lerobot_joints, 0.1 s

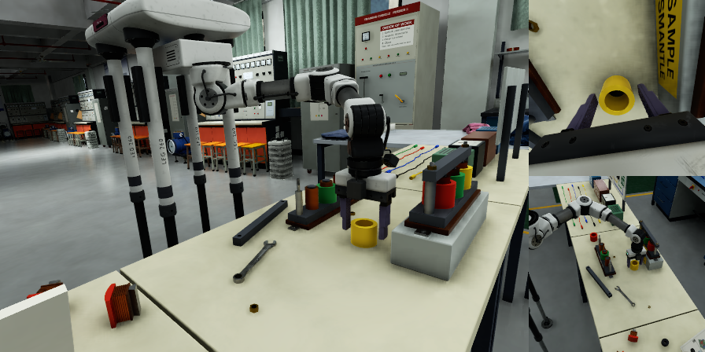R joints -38 94 104 88 86 76 39, 799 -52 33, 0 0 -100, 100 1 0, 72. Torso joints 627. Base. Camera 1083 -609 312, -70 67 -25, 71 70 -7
{"j1.pos": -37.6, "j2.pos": 93.7, "j3.pos": 104.3, "j4.pos": 88.4, "j5.pos": 85.9, "j6.pos": 75.8, "j7.pos": 39.4, "grip.pos": 65, "t1.pos": 627.5, "forward.pos": 0.0, "left.pos": 0.0, "turn_left.pos": 0.0}

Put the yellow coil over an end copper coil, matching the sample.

{"j1.pos": -37.6, "j2.pos": 93.7, "j3.pos": 104.3, "j4.pos": 88.4, "j5.pos": 85.9, "j6.pos": 75.8, "j7.pos": 39.4, "grip.pos": 29, "t1.pos": 627.5, "forward.pos": -0.1, "left.pos": 0.0, "turn_left.pos": 0.0}
